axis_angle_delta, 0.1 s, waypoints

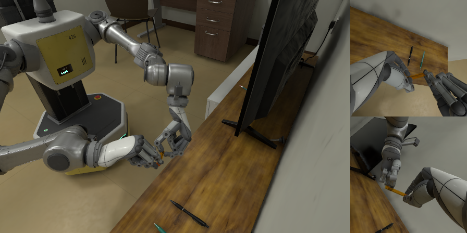R 808 -215 198, 63 35 -69, 49 52 70, 0, tips 17 40 134, 18 58 136, 7 48 69, -11 46 61. L 789 -166 177, -24 -81 -53, -72 -22 66, 0, tips 18 -41 122, 19 -63 124, 7 -49 68, -11 -47 61. Camera 1042 -461 674, -42 61 -67, 82 57 0

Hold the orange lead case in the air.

right position: 0.0 0.0 0.0; thumb: 0.1 1.1 -0.4; index: 0.2 -1.2 -0.5; middle: 0.0 0.1 -0.1; ring: 0.0 0.0 0.0
left position: 0.0 0.0 0.0; gripper: 0.1; thumb: -0.1 -1.5 -0.6; index: 0.3 1.5 -0.8; middle: 0.0 0.1 0.1; ring: 0.0 0.1 0.0
